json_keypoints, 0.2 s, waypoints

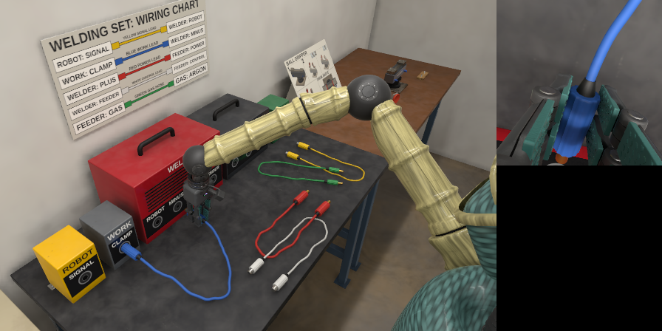R 836 -47 74, 10 0 -100, -2 100 0, 25. Base. Camera 147 524 932, 52 -61 -60, -76 -64 0
{"arm": {"points": [824.2, -47.1, 193.0, 836.4, -69.4, 73.6, 835.4, -23.9, 73.6]}, "base": [0.0, 0.0, 0.000]}

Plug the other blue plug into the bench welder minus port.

{"arm": {"points": [838.7, -47.0, 188.6, 852.0, -55.6, 69.3, 850.6, -35.6, 69.4]}}
